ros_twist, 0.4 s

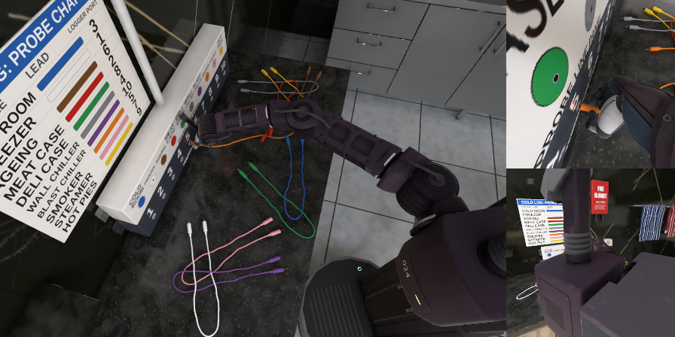R 578 -544 53, 62 8 -78, -45 -78 -44, 0, tips 8 31 89, 15 48 92, 5 37 53, -8 36 47, -19 35 43. Base. Camera 446 63 903, -5 -49 -87, -99 15 -3

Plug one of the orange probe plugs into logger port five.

twist: {linear: {x: 0.004, y: 0.001, z: 0.004}, angular: {x: -0.03, y: -0.05, z: -0.07}}
gripper: {position: 0.000}
thumb: {thumb_x: -0.002, thumb_y: 0.000, thumb_z: -0.001}
index: {index_x: 0.000, index_y: -0.003, index_z: -0.001}
middle: {middle_x: 0.000, middle_y: 0.000, middle_z: 0.000}
ring: {ring_x: 0.000, ring_y: 0.000, ring_z: 0.000}
little: {little_x: 0.000, little_y: 0.000, little_z: 0.000}
cmd_vel: {linear: {x: 0.000, y: 0.000}, angular: {z: 0.000}}
